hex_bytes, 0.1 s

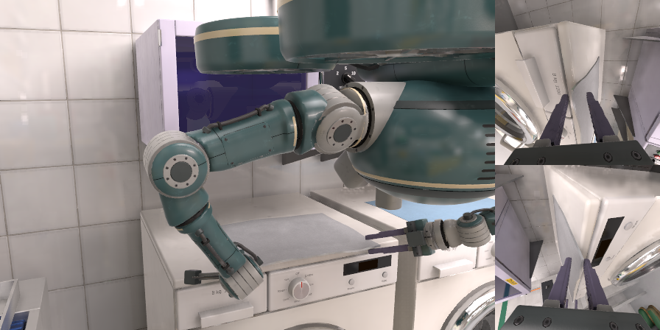R 308 383 960, -78 34 53, 15 92 -37, 23. L -38 383 821, -11 38 92, -15 -92 36, 36. Camera 394, 0 18 98, 100 1 0

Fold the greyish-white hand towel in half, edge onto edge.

800800800800800800FFF800800800800800800FFB
